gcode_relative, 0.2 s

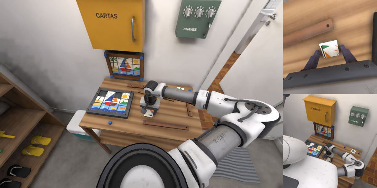R 616 -43 23, 0 0 -100, 22 98 0, 66. Base. Camera 248 1 632, 65 1 -76, 2 -100 0

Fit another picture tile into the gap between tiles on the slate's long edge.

G91 G1 X-0.1 Y0.3 Z-5.2 A-0.4 B0.0 C0.0 S65.9
